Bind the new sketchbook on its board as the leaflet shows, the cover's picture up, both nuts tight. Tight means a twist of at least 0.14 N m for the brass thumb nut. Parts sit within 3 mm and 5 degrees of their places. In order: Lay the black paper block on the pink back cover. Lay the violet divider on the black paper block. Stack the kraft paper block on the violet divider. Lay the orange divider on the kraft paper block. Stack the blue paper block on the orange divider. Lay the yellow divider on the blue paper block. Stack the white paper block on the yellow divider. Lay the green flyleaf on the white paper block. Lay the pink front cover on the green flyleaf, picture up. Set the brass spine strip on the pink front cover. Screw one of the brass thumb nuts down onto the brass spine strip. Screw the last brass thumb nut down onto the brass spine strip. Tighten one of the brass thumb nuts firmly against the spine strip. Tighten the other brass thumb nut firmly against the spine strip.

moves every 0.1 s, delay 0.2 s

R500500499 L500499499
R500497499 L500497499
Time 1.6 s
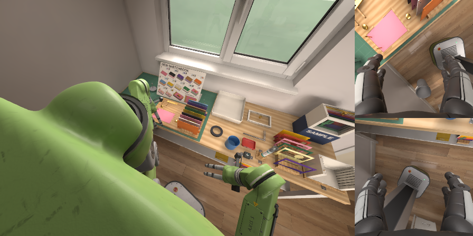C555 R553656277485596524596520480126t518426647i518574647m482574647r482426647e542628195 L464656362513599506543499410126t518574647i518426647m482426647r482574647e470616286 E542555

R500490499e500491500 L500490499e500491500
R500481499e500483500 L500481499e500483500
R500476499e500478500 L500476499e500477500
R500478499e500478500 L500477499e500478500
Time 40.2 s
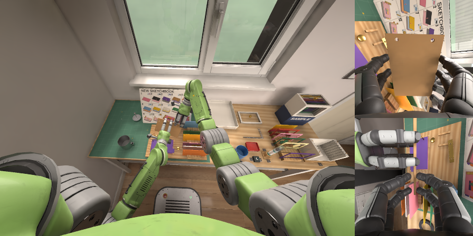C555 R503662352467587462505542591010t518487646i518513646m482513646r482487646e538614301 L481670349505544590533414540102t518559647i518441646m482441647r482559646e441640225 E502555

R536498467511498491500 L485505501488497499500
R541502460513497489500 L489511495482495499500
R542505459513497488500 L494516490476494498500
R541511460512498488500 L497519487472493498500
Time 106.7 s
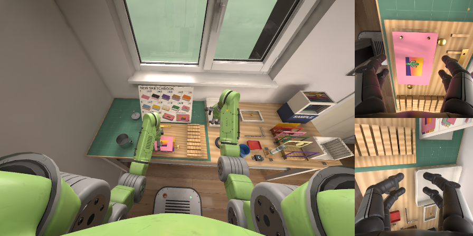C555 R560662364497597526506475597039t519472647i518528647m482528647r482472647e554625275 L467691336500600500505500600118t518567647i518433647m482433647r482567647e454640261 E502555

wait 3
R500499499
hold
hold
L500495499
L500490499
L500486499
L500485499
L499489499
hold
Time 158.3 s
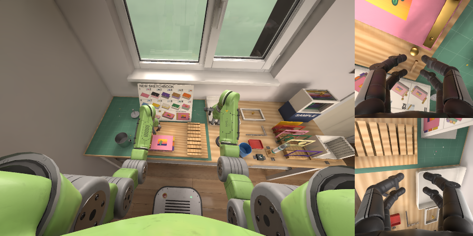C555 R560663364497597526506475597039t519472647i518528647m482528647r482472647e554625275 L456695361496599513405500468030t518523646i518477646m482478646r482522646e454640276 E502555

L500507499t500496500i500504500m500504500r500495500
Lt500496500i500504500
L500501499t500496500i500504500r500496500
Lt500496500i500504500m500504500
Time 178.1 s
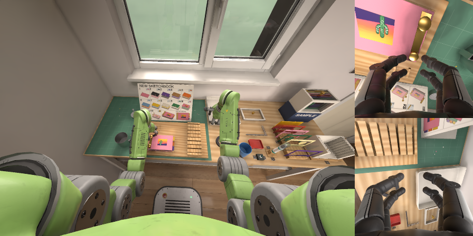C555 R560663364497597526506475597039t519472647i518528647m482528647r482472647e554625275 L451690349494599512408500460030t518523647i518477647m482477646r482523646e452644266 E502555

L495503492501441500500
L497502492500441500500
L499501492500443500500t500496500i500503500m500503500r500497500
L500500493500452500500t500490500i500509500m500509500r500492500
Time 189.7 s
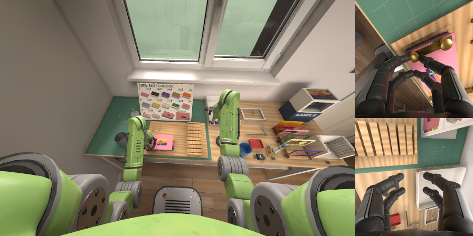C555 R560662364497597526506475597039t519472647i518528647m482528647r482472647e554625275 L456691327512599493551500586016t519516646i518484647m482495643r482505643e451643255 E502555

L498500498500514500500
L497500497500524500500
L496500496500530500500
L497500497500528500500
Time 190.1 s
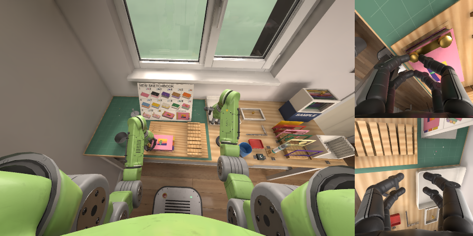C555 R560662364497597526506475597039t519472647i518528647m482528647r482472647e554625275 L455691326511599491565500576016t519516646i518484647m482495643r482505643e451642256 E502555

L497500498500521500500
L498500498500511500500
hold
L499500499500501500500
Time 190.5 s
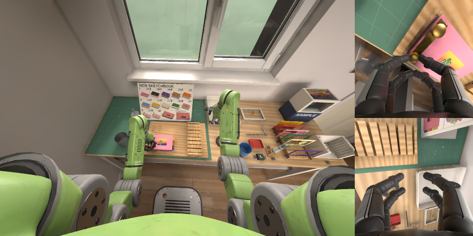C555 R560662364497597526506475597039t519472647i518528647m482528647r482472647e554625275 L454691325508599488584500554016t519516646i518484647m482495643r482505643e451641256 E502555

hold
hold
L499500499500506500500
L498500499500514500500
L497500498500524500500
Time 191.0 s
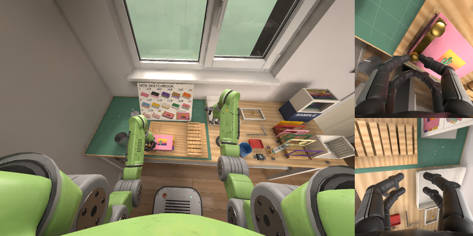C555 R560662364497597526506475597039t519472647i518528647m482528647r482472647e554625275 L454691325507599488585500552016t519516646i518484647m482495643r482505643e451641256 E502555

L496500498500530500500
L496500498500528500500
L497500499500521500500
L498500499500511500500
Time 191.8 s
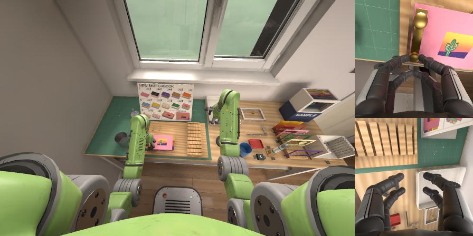C555 R560662364497597526506475597039t519472647i518528647m482528647r482472647e554625275 L452691324501599486600500506016t520516646i518484647m482495643r482505643e452639257 E502555

Lt500495498i500508497m500504498r500496498
Lt500501500i500499500m500499500r500501500
Lt500501500i500499500m500499500r500501500
Lt500501500i500499500m500499500r500501500
Lt500502500i500498500m500498500r500502500
Lt500505500i500495500m500492501r500508501
Lt499506500i500495500m500488502r500512502
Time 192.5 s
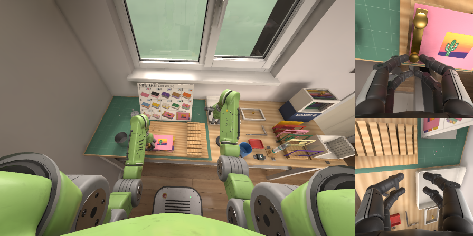C555 R560662364497597526506475597039t519472647i518528647m482528647r482472647e554625275 L452692324501599486600500506021t520518647i518482647m482492643r482508643e452639257 E502555

Lt499503500m500489503r500511503
Lm500492502r500508502
hold
L501496500500495500500
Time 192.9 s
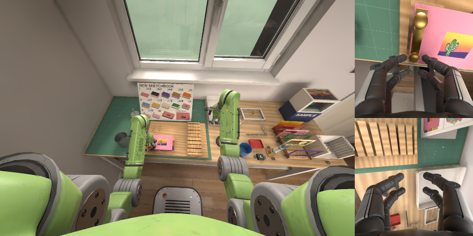C555 R560662364497597526506475597039t519472647i518528647m482528647r482472647e554625275 L452692324501599486600500506031t519524647i518477647m482481646r482519646e452639257 E502555

L501493500501488500500i500500499m500498500r500502500
L503490500501475500500
L505491500500463500500
L505493502500452500500
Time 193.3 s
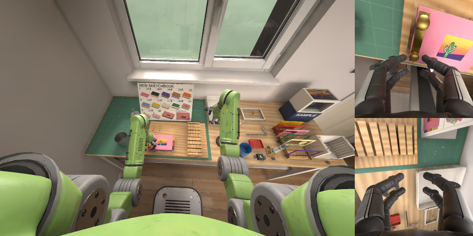C555 R560662364497597526506475597039t519472647i518528647m482528647r482472647e554625275 L453689325503599487597500523031t519523647i518477646m482477646r482523646e451639256 E502555

L505497503500445499500
L505498505500442499500
L504500506500442500500
L503501506500445500500
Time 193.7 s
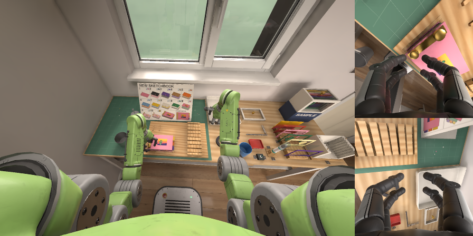C555 R560662364497597526506475597039t519472647i518528647m482528647r482472647e554625275 L456688326512599493556499583031t519523647i518477646m482477646r482523646e451642255 E502555

L501502506500449500500
L500501504500462500500
L500501502500477500500
L500501500500489500500
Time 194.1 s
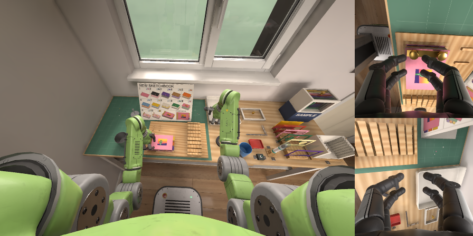C555 R560662364497597526506475597039t519472647i518528647m482528647r482472647e554625275 L456688329514599502491500600031t519523647i518477646m482477646r482523646e451645253 E502555

hold
L500499499
hold
hold
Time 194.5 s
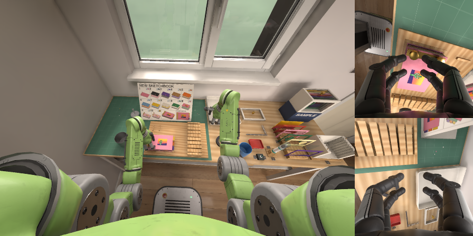C555 R560662364497597526506475597039t519472647i518528647m482528647r482472647e554625275 L456689330513599503481500598031t519523647i518477646m482477646r482523646e451645253 E502555

hold
L500501499
L501503499t500497500i500502500m500502500r500498500
L501506499t500491500i500508500m500508500r500492500
L501507499t500494500i500506500m500505500r500495500
L500505499t500495498i500508498m500508498r500492498
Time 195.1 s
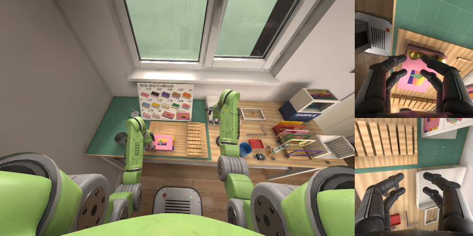C555 R560662364497597526506475597039t519472647i518528647m482528647r482472647e554625275 L457689330513599503481500598028t519521647i518478646m482478646r482522646e451645253 E502555

L500503499t500489495i500515494m500515494r500485494
Lt500483492i500523489m500523489r500477489
Lt500483493i500523490
Lt500483493i500524490m500513494r500487494
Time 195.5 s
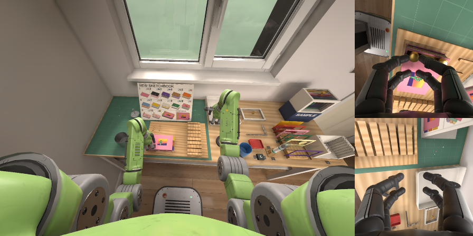C555 R560662364497597526506475597039t519472647i518528647m482528647r482472647e554625275 L457691330513599503481500598016t519516646i518484645m482494642r482506642e451645252 E502555

L500500499500503499500
L500501498500510499500t500483493
L500501496500519500500
L500500495500527500500
L499500495500531500500
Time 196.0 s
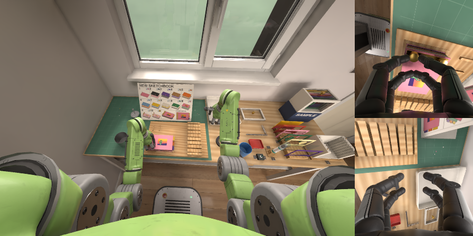C555 R560662364497597526506475597039t519472647i518528647m482528647r482472647e554625275 L457691329514599502490500599016t519516646i518484645m482494642r482505642e451645253 E502555

L498501496500525500500
L499501497500516500500
L500500498
hold
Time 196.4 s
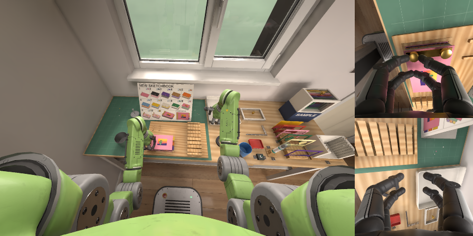C555 R560662364497597526506475597039t519472647i518528647m482528647r482472647e554625275 L456691328514599497523500597016t519515646i518484646m482494642r482505642e451644254 E502555

hold
L499500498500507500500
L499500497500514500500
L498500496500524500500
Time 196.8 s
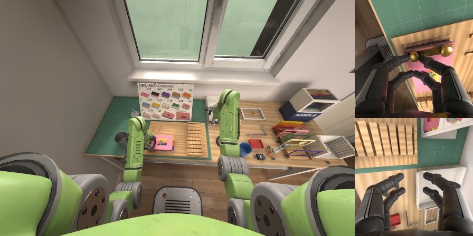C555 R560662364497597526506475597039t519472647i518528647m482528647r482472647e554625275 L457691328513599496529500596016t519515646i518484646m482494642r482505642e451644254 E502555

L498500495500531500500
L498500496500529500500e500500504
Re500498501 L498500497500521500500i501525488
L499500498500511499500
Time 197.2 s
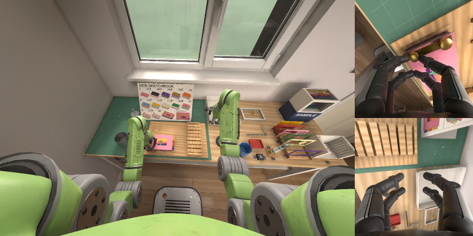C555 R560662364497597526506475597039t519472647i518528647m482528647r482472647e554625275 L456691326511599492556500583016t519515646i518484646m482494642r482505642e451643255 E502555

hold
hold
hold
L499500499500507500500
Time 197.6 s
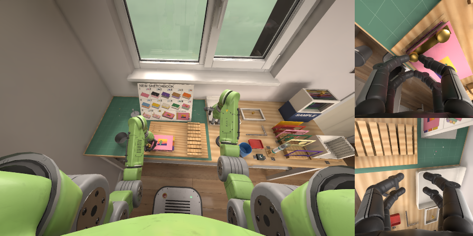C555 R560662364497597526506475597039t519472647i518528647m482528647r482472647e554625275 L456692326511599490571499571016t519515646i518484646m482494642r482505642e451643256 E502555

L498500498500514500500e500501502
L497500497501524500500
L497500497500531500500i501525488
L497500498500529500500t499484493i501525488
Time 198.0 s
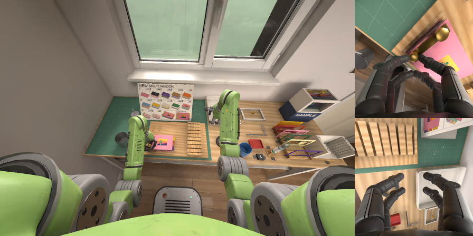C555 R560662364497597526506475597039t519472647i518528647m482528647r482472647e554625275 L455691325509599489579499561016t519515646i518484646m482494642r482505642e451642256 E502555

L497500499500521500500i501525488
L499500499500511500500i502525488
Li502525488
Li502525488
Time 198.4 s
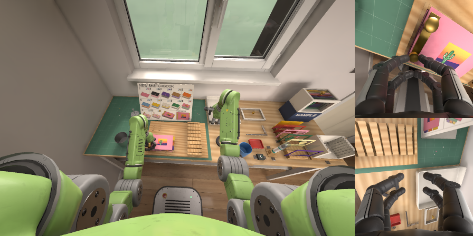C555 R560662364497597526506475597039t519472647i518528647m482528647r482472647e554625275 L454691325505599487595499530016t519515646i518484646m482494642r482505642e452641257 E502555

Li502525488
L500500499500501500500i502525488
L499500499500507500500i502525488
L498500499500514500500i502525488
L497500499500524500500i502525488
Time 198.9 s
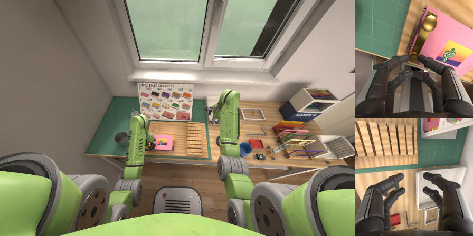C555 R560662364497597526506475597039t519472647i518528647m482528647r482472647e554625275 L454691325504599487596500526016t519515646i518484646m482494642r482505642e452641257 E502555

L496500499501531500500i502525488
L496500499501528500500i502525488
Re500501501 L498500500500521500500i502525488e500492500
L499500500500511500500i502525488
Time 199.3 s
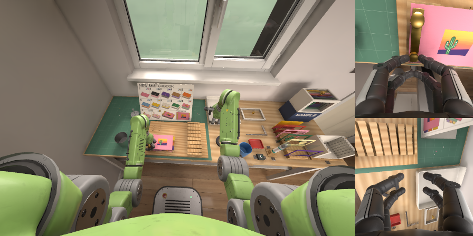C555 R560662364497597526506475597039t519472647i518528647m482528647r482472647e554625275 L452691324500599487600499494016t519515646i518484646m482494642r482505642e452640257 E502555

Li502525488
L500501498500501500500i502525488
L500500498i502525488
Li502525488
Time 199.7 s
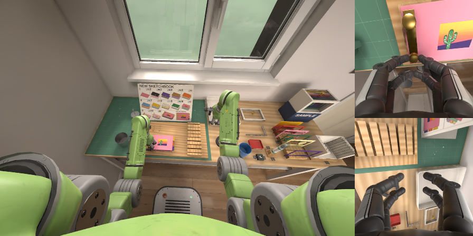C555 R560663364497597525506475597039t519472647i518528647m482528647r482472647e554626275 L452693325498599487598499481016t519515646i518484646m482494642r482505642e452639256 E502555

Lt499488496i502520492m500509496r500491496
Lt500496499i501507498m500503499r500497499
Lt500501500i500499500m500499500r500501500
Li500499500
Lt500502500i500499500m500499500r500501500
Lt500502500i500499500m500498500r500502500
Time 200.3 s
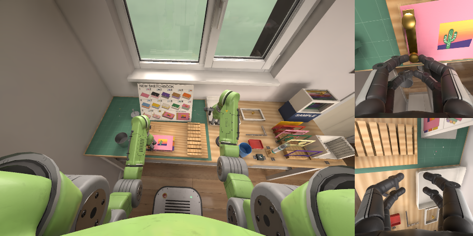C555 R560663364497597526506475597039t519472647i518528647m482528647r482472647e554626275 L452692325498599487598499480019t519517646i518482646m482493642r482507642e452639256 E502555

Lt500505500i500496500m500493501r500507501
Li500495500m500489503r500511503
Li500497500m500489503r500511503
Lt499501500m500492502r500508502
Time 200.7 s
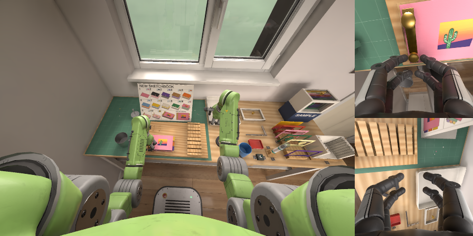C555 R560663364497597526506475597039t519472647i518528647m482528647r482472647e554626275 L452693324498599487598499480028t519522646i518478646m482487644r482513644e452639256 E502555

L500499499500499500500m500495501r500505501
L501496499500494500500m500497501r500503501
L502493499500487500500m500498501r500502501
L503491499500474500500
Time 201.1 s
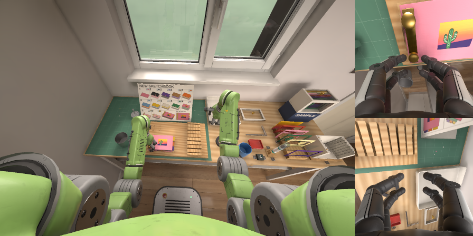C555 R560663364497597526506475597039t519472647i518528647m482528647r482472647e554626275 L452693324498599486598499481030t518523646i518477646m482479646r482521646e452639256 E502555

L505490500500461500500
Re500501501 L506493501500451500500e499500501
Re500498501 L507497502500445500500
L506499503500442500500
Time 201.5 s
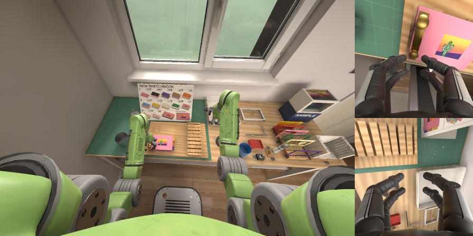C555 R560663364497597526506475597039t519472647i518528647m482528647r482472647e554626275 L454689325505599487595500533030t518523646i518477646m482477646r482522646e451639257 E502555

L505499505500441500500
L504499506500441499500
L503501506500443499500
L502502505500452500500
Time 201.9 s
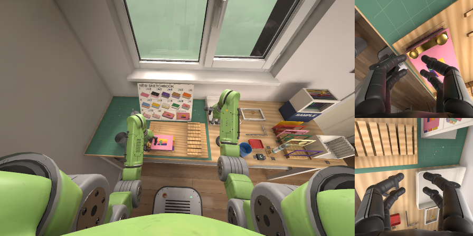C555 R560662364497597526506475597039t519472647i518528647m482528647r482472647e554625275 L456688327512599494550500587030t518523646i518477646m482477646r482522646e451641256 E502555

L501502504500464500500
L500501502500479500500
L499500500500491500500
L499500499500497500500
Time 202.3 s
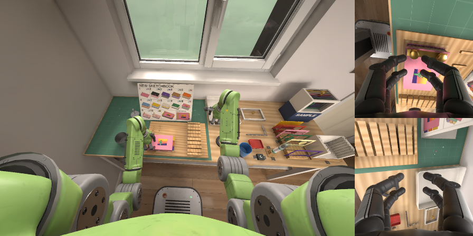C555 R560662364497597526506475597039t519472647i518528647m482528647r482472647e554625275 L457689329514599502489500599030t518523646i518477646m482477646r482522646e451644253 E502555

L500500499
hold
hold
L500501499
L499503499t500498500i500502500m500502500r500498500
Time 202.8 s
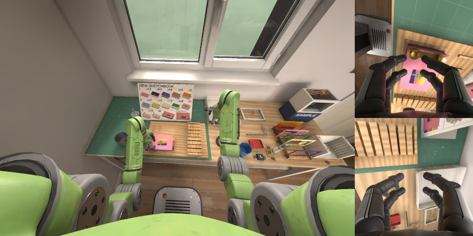C555 R560662364497597526506475597039t519472647i518528647m482528647r482472647e554625275 L457689329514599502486500599030t518523646i518477646m482477646r482522646e451644253 E502555

L499505499t500493500i500508500m500508500r500492500
L500506499t500497500i500503500m500502500r500498500
L500505499t500495499i500508498m500508498r500492498
L500503499t500489496i500516494m500517493r500483493
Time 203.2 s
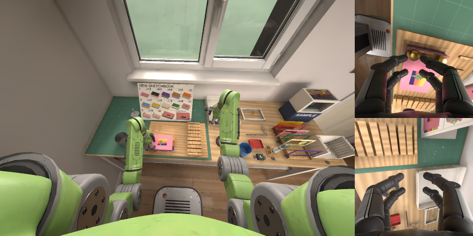C555 R560662364497597526506475597039t519472647i518528647m482528647r482472647e554625275 L457691329514599502486500599020t518518646i518481646m482482647r482518647e451645253 E502555

Lt500483493i500525489m500525489r500475489
Lt500483493
L500500499500501500500t500483493i500525489
L499500498500503500500m500514494r500486494
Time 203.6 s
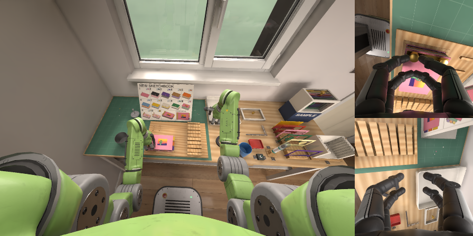C555 R560662364497597526506475597039t519472647i518528647m482528647r482472647e554625275 L457692330514599502486500599016t518516646i518484645m482495642r482505642e451645252 E502555

L499500497500512500500t500488496i500517494m500507498r500493498
L500500496500521500500t500493498i500510497m500500501r500500501
L500500495500528500500t500491497i500512496m500502499r500498499
L499500495500530500500t500490496i500514495m500505498r500495498
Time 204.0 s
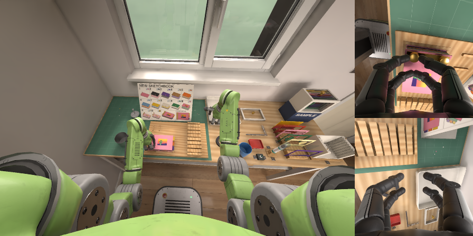C555 R560662364497597526506475597039t519472647i518528647m482528647r482472647e554625275 L457692329514599500502500600017t518517646i518484646m482494643r482506643e451644253 E502555

L499500496500523500500t500489496i500516494m500506497r500494497
L499500498500513500500t500487495i500517493m500508496r500492496
hold
Lt499486494i500520491m500510495r500490495
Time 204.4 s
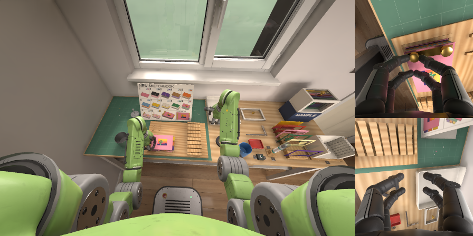C555 R560662364497597526506475597039t519472647i518528647m482528647r482472647e554625275 L456692327513599496533500594017t519516646i518484646m482494643r482506643e451643254 E502555

Lt499484493i500523490m500512494r500488494
Lt500483492i500525488m500514492r500486492
L500500499500502500500
L500500498500507500500m500514493
L499500497500514500500t499483493r500486493
L498500496500523500500
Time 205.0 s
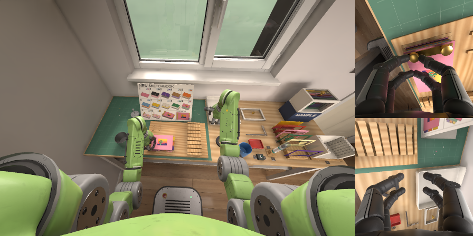C555 R560662364497597526506475597039t519472647i518528647m482528647r482472647e554625275 L456692327513599495534500594016t519516646i518484646m482495642r482505642e451643254 E502555

L497500495500530500500
L498500496500528500500
L499500496500521499500
L501499496500512499500
